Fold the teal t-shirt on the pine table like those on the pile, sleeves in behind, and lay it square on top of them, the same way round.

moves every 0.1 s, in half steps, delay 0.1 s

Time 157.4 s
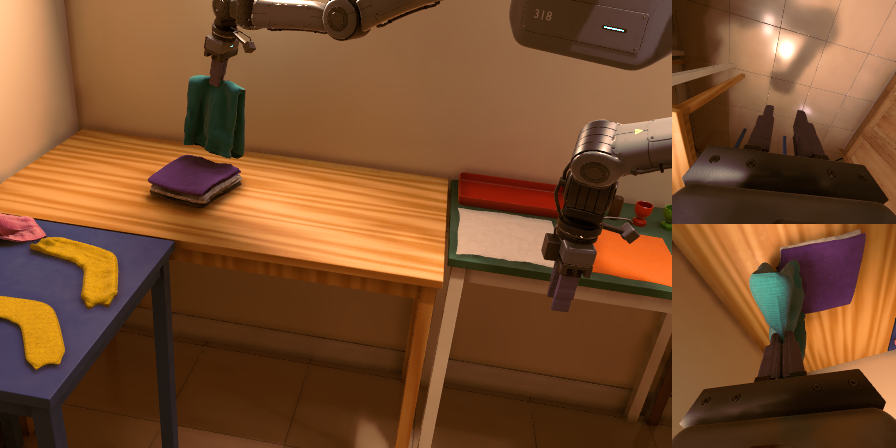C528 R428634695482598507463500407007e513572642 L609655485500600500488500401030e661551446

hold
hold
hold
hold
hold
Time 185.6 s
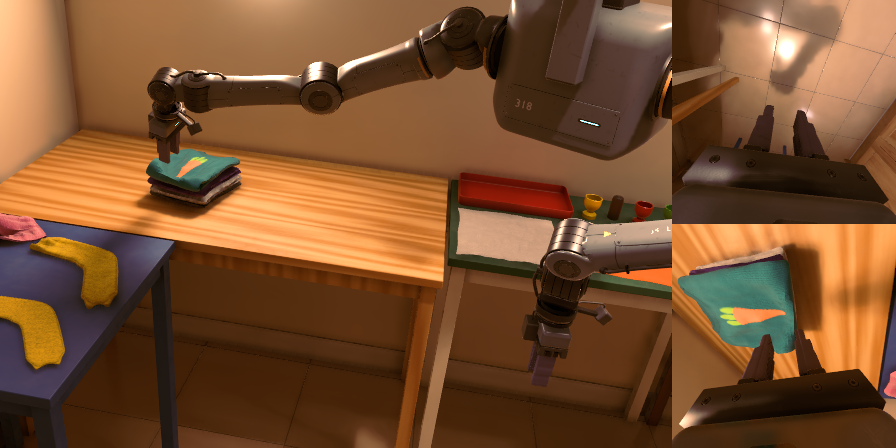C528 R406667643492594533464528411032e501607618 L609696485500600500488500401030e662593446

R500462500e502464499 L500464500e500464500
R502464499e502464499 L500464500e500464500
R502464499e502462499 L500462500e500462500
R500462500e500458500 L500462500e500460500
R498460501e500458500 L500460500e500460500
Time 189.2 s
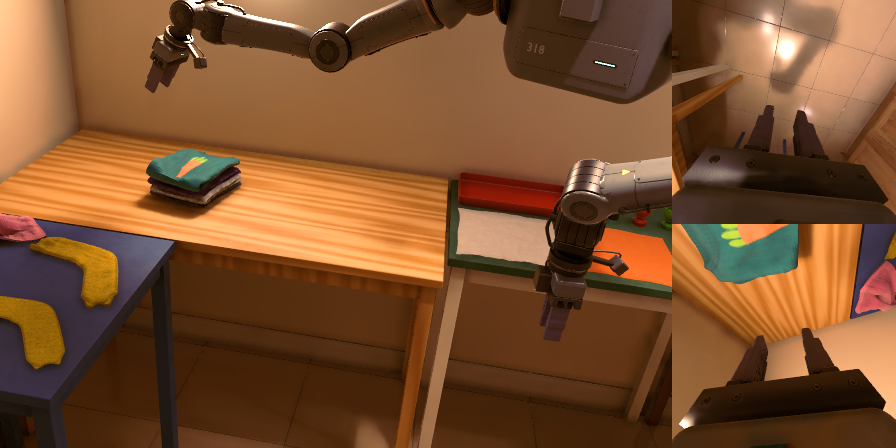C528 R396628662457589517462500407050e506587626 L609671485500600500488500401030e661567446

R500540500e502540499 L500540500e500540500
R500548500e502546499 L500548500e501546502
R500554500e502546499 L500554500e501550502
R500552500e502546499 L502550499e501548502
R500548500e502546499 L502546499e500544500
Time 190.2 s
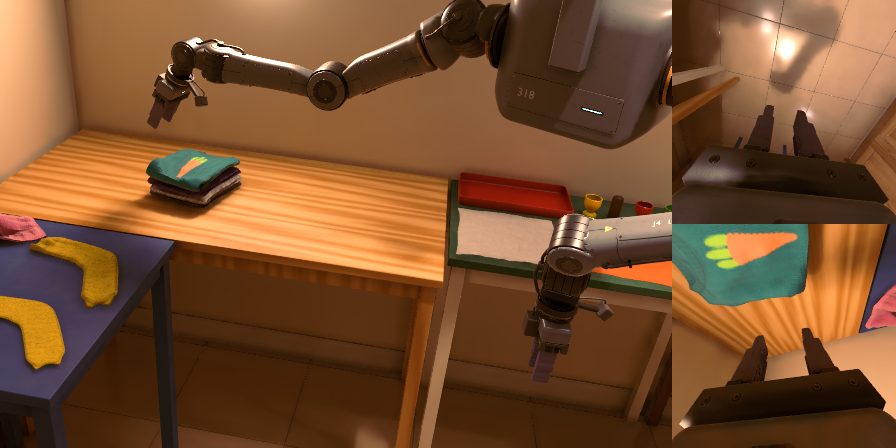C528 R396653662457589517462500407050e506610626 L609696485500600500488500401030e661591446

R500544500e502544499 L500544500e500544500
R500542500e502544499 L500542500e500544500
R500542500e500544500 L500542500e500542500
R500536500e500544500 L500536500e502540499
R500524500e500538500 L500524500e501530497
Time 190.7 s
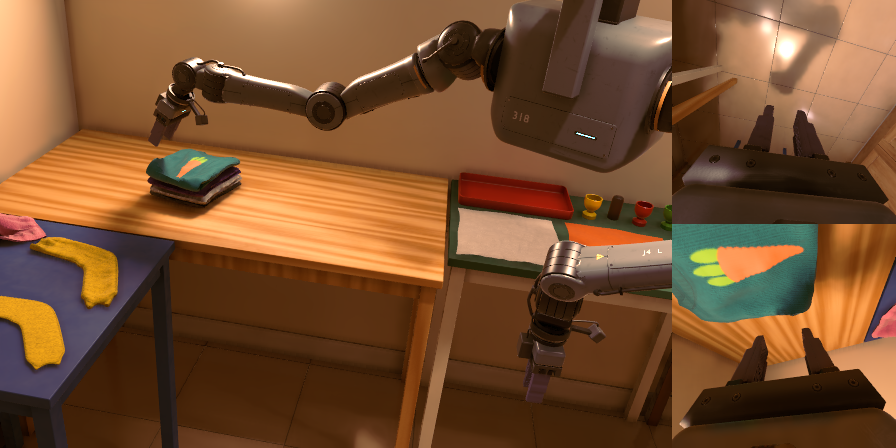C528 R396665662457589517462500407050e506622626 L609708485500600500488500401030e661603446

R500512500 L500512500
hold
hold
hold
R500502500
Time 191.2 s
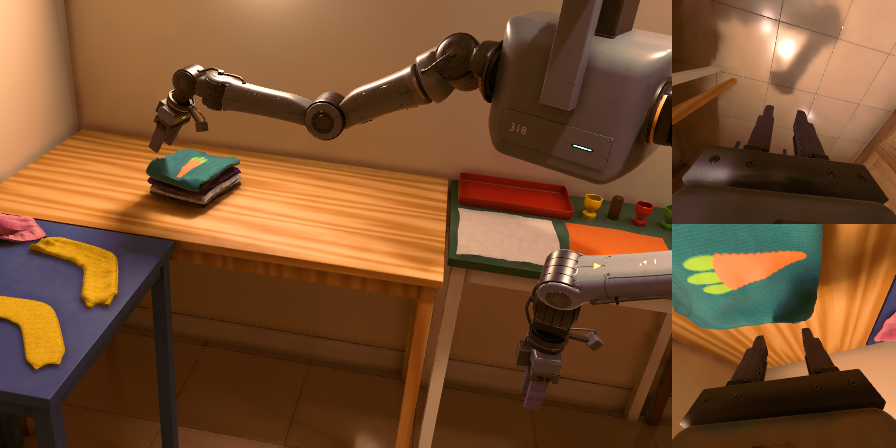C528 R396669662457589517462500407050e506627626 L609711485500600500488500401030e661607446

hold
R497510499
R499526498501500502500
R500538500
R502542499
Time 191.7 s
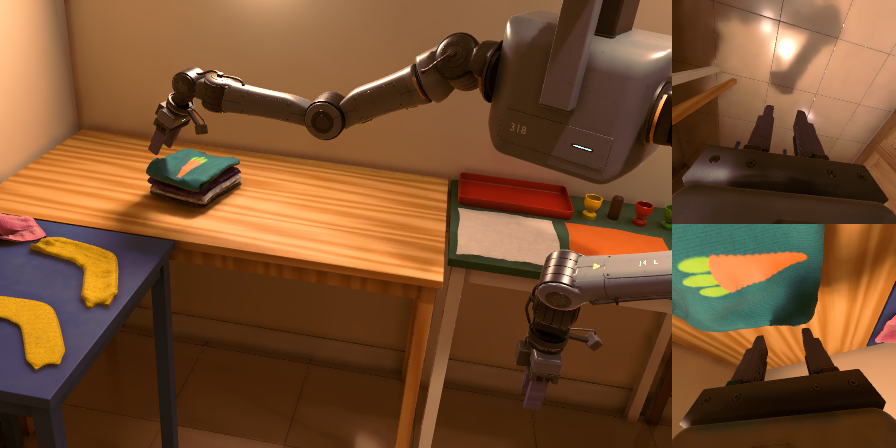C528 R396671662457589517463500407050e506627626 L609711485500600500488500401030e661607446

R500538500
R500538500
R500534500
R500532500
R500526500
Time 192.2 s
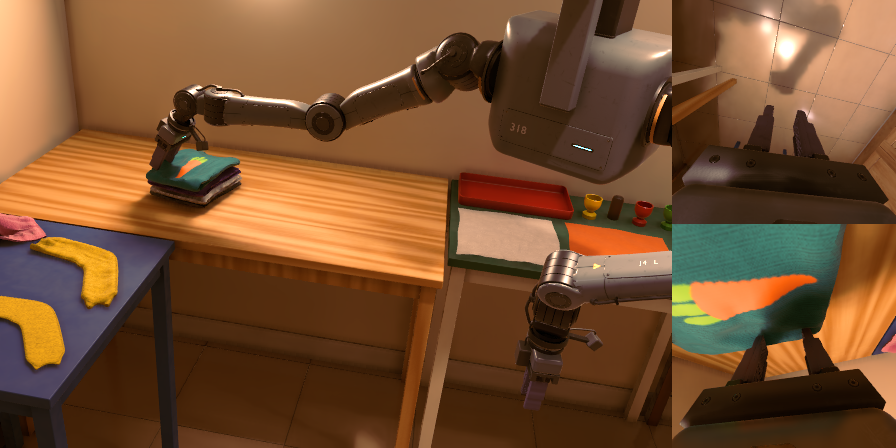C528 R396682662457588518463500407050e506628626 L609711485500600500488500401030e661607446

R500518500
R500512500
hold
R502494499
R502480499
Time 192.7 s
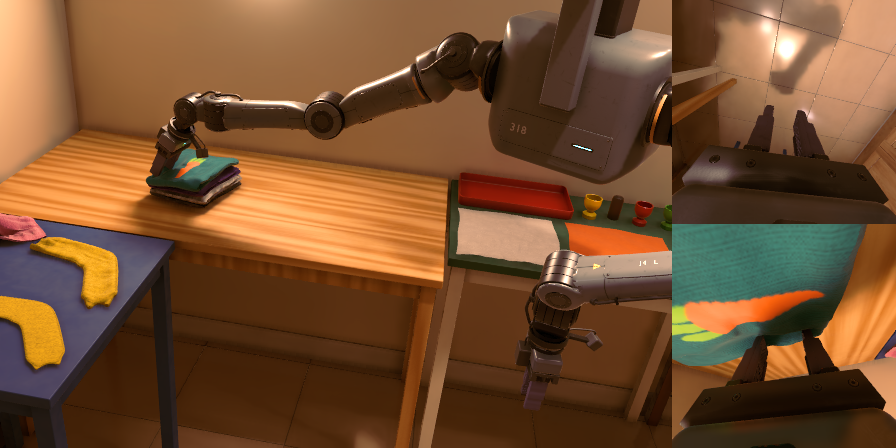C528 R396686662457588518463500407050e505627626 L609711485500600500488500401030e661607446

R502468499
R500458500
R498458501
R498464501
R500476500
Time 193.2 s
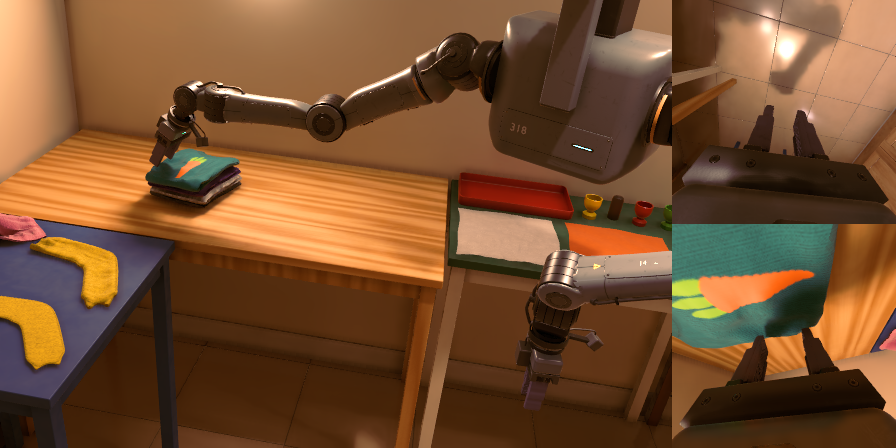C528 R396677662457588518462500407050e506628626 L609711485500600500488500401030e661607446

R500490500
hold
hold
R509496504499500498520
R521494510497500495500
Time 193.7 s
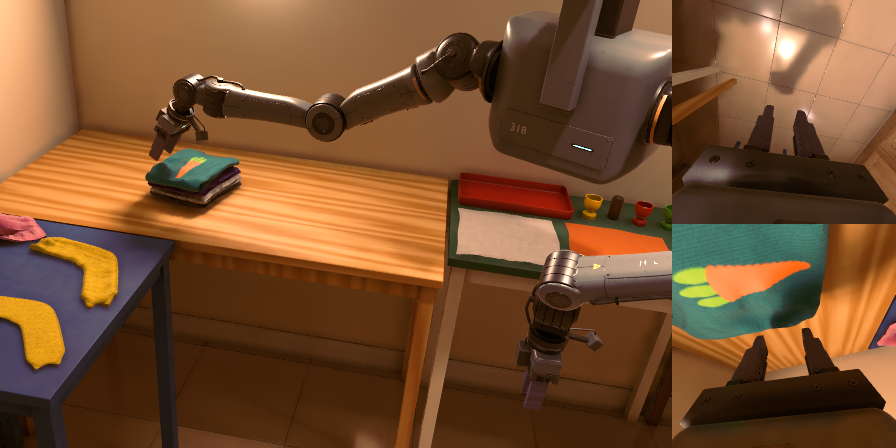C528 R396674662457589517462500407050e506628626 L609711485500600500488500401030e661607446

R529494514496500493500
R535492516496500491500
R539494516496500491500
R540500518497500490500
R540506518497500490500
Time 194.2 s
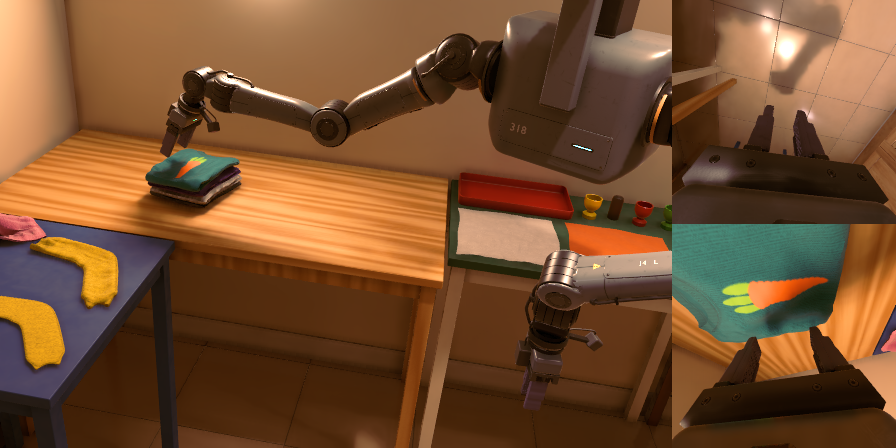C528 R405672666463592514463500407070e509632628 L609711485500600500488500401030e661607446

R538508517496500491500
R531508513496500491500
R523508511
R512516505498500496500
R503522501
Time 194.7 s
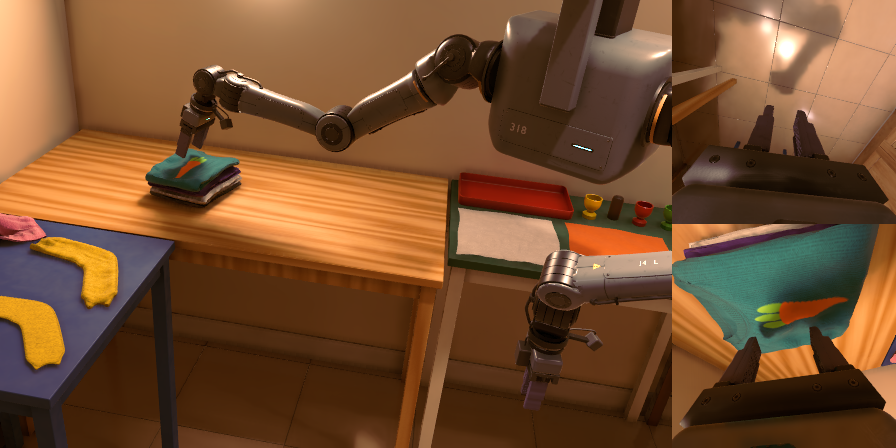C528 R413674670470595512463499407070e513635629 L609711485500600500488500401030e661607446

R500524500
R500526500
R500526500
R500524500
R500522500
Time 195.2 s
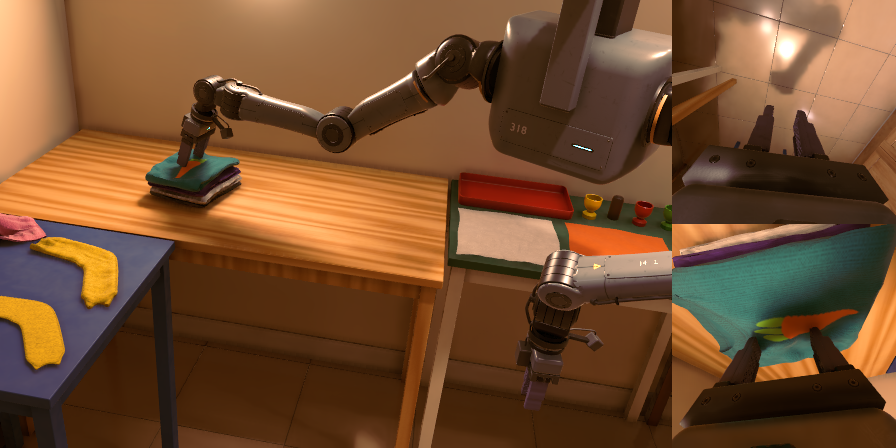C528 R414681670471595511463499407070e513636629 L609711485500600500488500401030e661607446

R500520500
R500518500
R500512500
R500506500
R500502500
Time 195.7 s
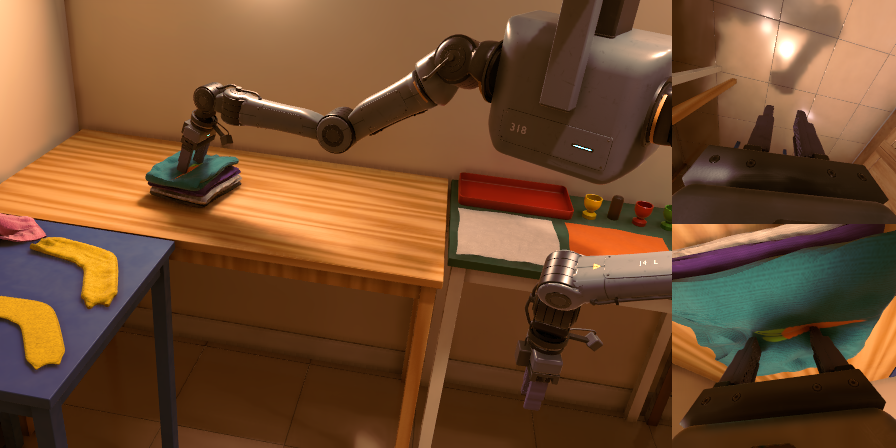C528 R413686670470595511463499407070e513636629 L609711485500600500488500401030e661607446

R500490500
R502478499
R500468500
R500460500
R498456501
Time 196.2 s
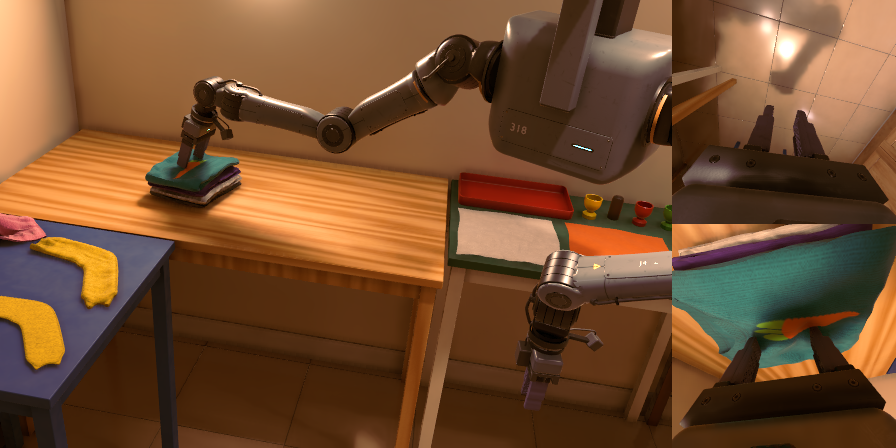C528 R414680670471595511463499407070e513636629 L609711485500600500488500401030e661607446

R498458501
R500462500
R500472500
R500486500
hold
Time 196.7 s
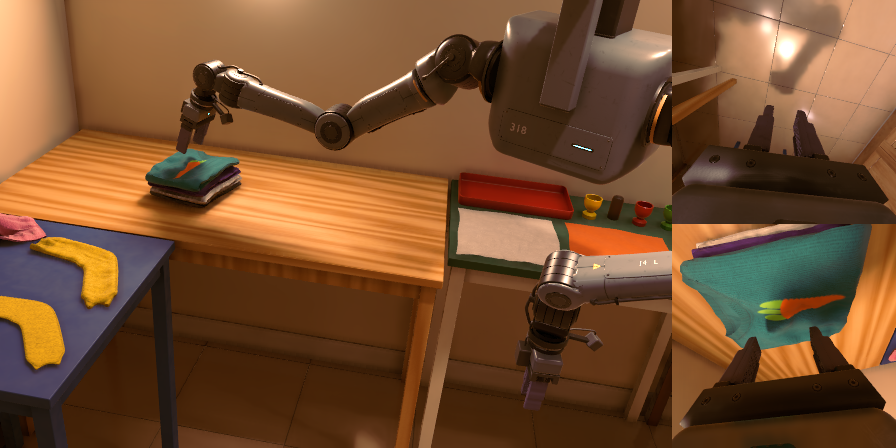C528 R413671670470595511463499407070e512635630 L609711485500600500488500401030e661607446

hold
R500500500
R500494500 L500496500
R500486500e503488501 L500486500e500488500
R500478500e503476501 L500476500e500476500
R500468500e502466499 L499468498e500466500
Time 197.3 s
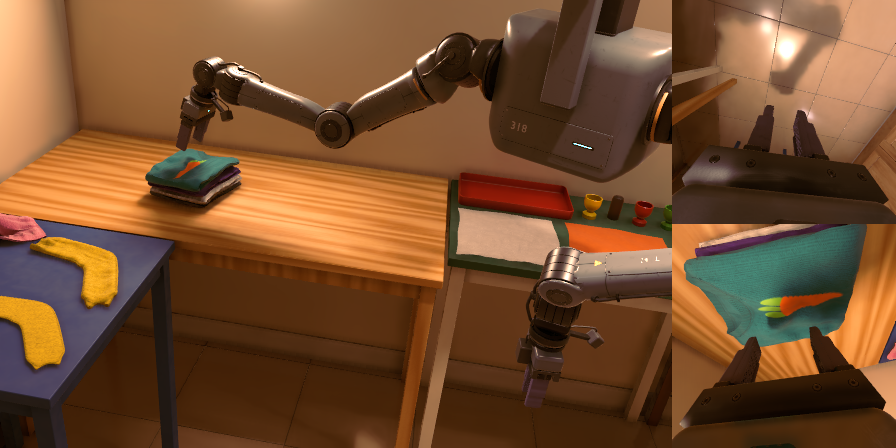C528 R414668670470595511463499407070e512633630 L609709485500600500488500401030e661606446

R500462500e500462500 L500462500e500462500
R499452498e500460500 L500452500e502458499
R500454500e500460500 L500454500e502458499
R500456500e500460500 L500456500e500458500
R500462500e500462500 L500462500e498462501
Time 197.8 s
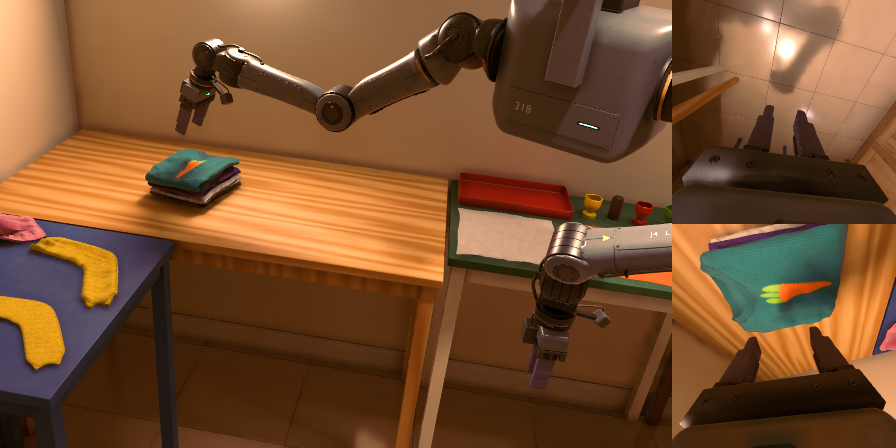C528 R414656670470595511463499407070e512623630 L609697485500600500488500401030e662595446

R500462500e500462500 L498464501e498464501
R500464500e502462499 L500464500e498464501
R500462500e500462500 L500460500e500460500
R500462500e500462500 L500462500e500462500
R500462500e500462500 L500464500e500464500
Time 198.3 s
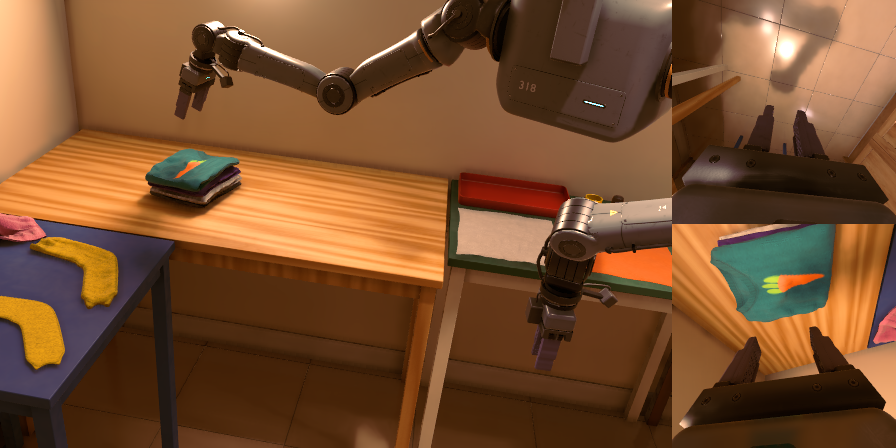C528 R414646670470595511463499407070e512612630 L609686485500600500488500401030e661584446

R500464500e502462499 L500464500e500464500
R500462500e500462500 L500460500e500460500
R500462500e500462500 L499462498e500460500
R500462500e500462500 L500464500e500462500
R500460500e500462500 L500462500e500462500
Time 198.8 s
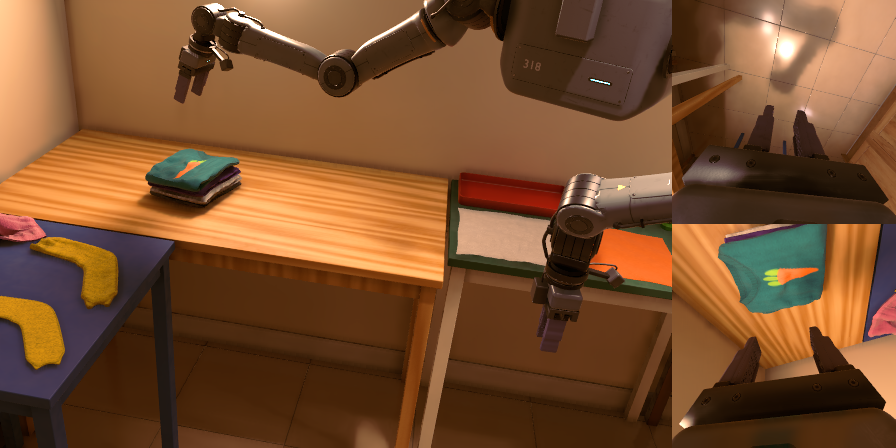C528 R414635670470595511463499407070e512602630 L609676485500600500488500401030e661574446

R500462500e500462500 L500462500e500462500
R500462500e500462500 L500462500e500462500
R500462500e500462500 L500462500e500462500
R500464500e500462500 L500462500e500462500
R500462500e500462500 L500462500e500462500
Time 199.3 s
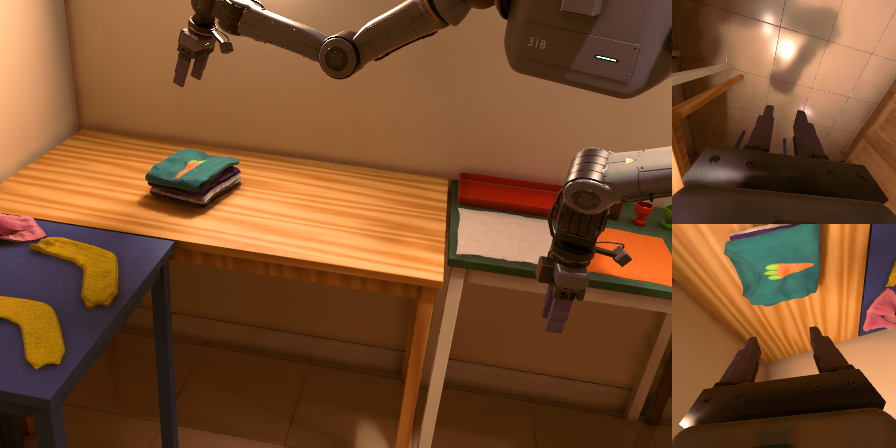C528 R414624670470595511463499407070e512591630 L609665485500600500488500401030e661563446

R500464500e502462499 L500464500e500464500
R500462500e500462500 L500462500e500462500
R500462500e500462500 L500462500e500462500
R500464500e502462499 L500466500e500464500
R500472500e502462499 L500472500e499466503
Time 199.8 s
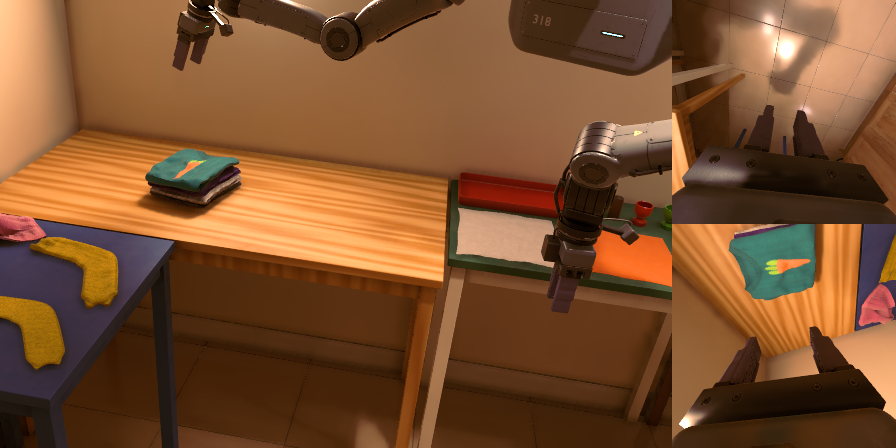C528 R414614670470595511463499407070e512580630 L609655485500600500488500401030e661553446

R500482500e502472499 L500482500e499476503
Re502488499 L500492500
hold
hold
hold
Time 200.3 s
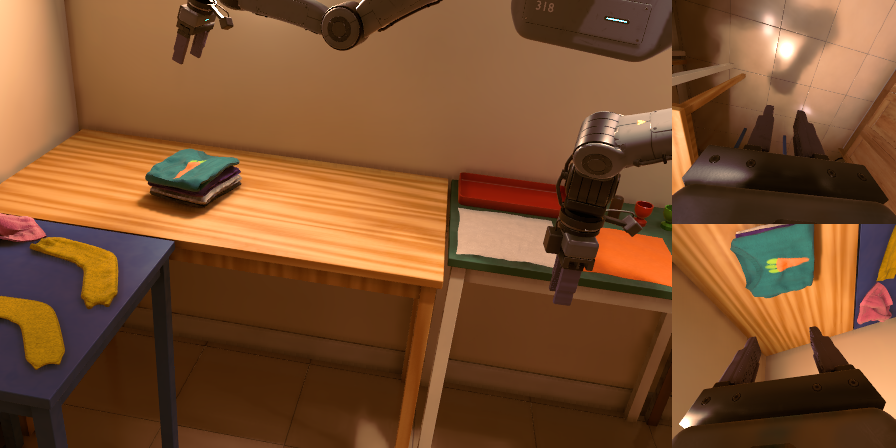C528 R414611670470595511463499407070e512575630 L609652485500600500488500401030e661548446

L500498500
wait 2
Re495498489
Re489494483
Re487490484
Re484484486
